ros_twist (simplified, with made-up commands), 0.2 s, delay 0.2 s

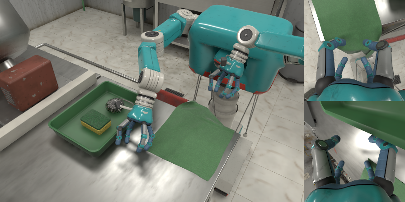R 770 -71 36, 69 13 -72, -63 61 -49, 86, tips 0 -50 123, 50 0 123, 0 50 123, -49 0 123. L 429 73 87, 53 -14 -84, 39 -84 38, 57, tips 0 35 123, 35 0 124, 0 -35 123, -35 0 123. Camera 1172 270 672, -63 -42 -65, -55 83 0

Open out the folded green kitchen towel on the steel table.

right_twist: {linear: {x: 0.000, y: 0.000, z: 0.000}, angular: {x: 0.00, y: 0.00, z: 0.00}}
right_gripper: {position: 0.088}
right_thumb: {thumb_x: 0.000, thumb_y: 0.000, thumb_z: 0.000}
right_index: {index_x: 0.000, index_y: 0.000, index_z: 0.000}
right_middle: {middle_x: 0.000, middle_y: 0.000, middle_z: 0.000}
right_ring: {ring_x: 0.000, ring_y: 0.000, ring_z: 0.000}
left_twist: {linear: {x: 0.194, y: 0.087, z: -0.030}, angular: {x: -0.08, y: -0.21, z: 0.21}}
left_gripper: {position: 0.057}
left_thumb: {thumb_x: 0.000, thumb_y: 0.000, thumb_z: 0.000}
left_index: {index_x: 0.000, index_y: 0.000, index_z: 0.000}
left_middle: {middle_x: 0.000, middle_y: 0.000, middle_z: 0.000}
left_ring: {ring_x: 0.000, ring_y: 0.000, ring_z: 0.000}
